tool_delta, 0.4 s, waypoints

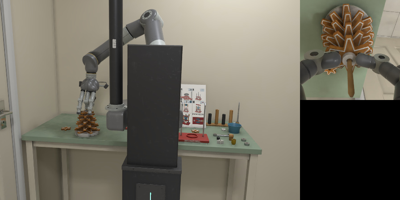R -344 338 1426, -7 100 -4, -6 -5 -100, 20, tips 0 -25 158, 30 95 176, 0 18 161, -30 95 176. Base. Camera 491, 0 19 98, 100 -2 0

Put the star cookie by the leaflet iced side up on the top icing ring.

R544472485499499508558t500472518i500528483m500532517r500526483 B500500500
